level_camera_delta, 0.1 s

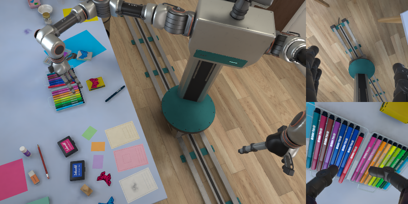R -344 1049 730, 0 100 -6, 77 -3 -64, 51, tips 0 -42 141, 23 103 129, 0 26 131, -23 103 129. L 466 747 258, 0 100 0, -98 0 19, 126, tips 0 76 145, 23 -74 147, 0 -74 147, -23 -74 147. Base. Camera 1115, 10 86 51, 99 -11 0

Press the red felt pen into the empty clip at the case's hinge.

R495501500500521500486t500511488i500500500m500495500r500500500 L500500500 B500500500
